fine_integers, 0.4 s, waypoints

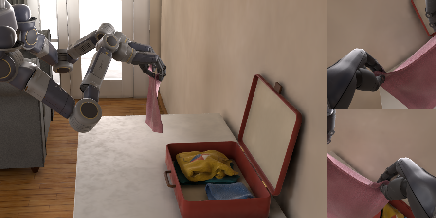R 597 22 284, 42 8 -90, 89 17 43, 0, tips 7 47 121, 18 56 125, 4 62 128, -12 52 122, -27 53 109. L 593 196 267, 40 -13 -91, -91 10 -41, 0, tips 12 -46 121, 18 -56 125, 4 -58 126, -12 -50 121, -28 -52 109. Base. Camera 366 -1838 858, 13 93 -35, 99 -13 2
59664,2218,28407,17966,21703,4827,0,733,4749,12070,1797,5615,12530,387,6203,12756,-1244,5244,12233,-2735,5301,10943,59322,19614,26693,-18984,21559,-5438,0,1176,-4619,12149,1788,-5580,12546,359,-5762,12590,-1213,-5023,12133,-2794,-5182,10918,0,0,0

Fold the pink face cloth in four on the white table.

59030,2260,27882,17776,22004,4772,0,1985,7394,10568,1985,3599,11613,486,4647,12035,-1220,5109,12173,-2728,5297,10943,59082,20353,27657,-17826,21964,-4880,0,1928,-7381,10580,1988,-3561,11609,457,-4661,11989,-1213,-5015,12133,-2786,-5178,10918,-2,-6,1
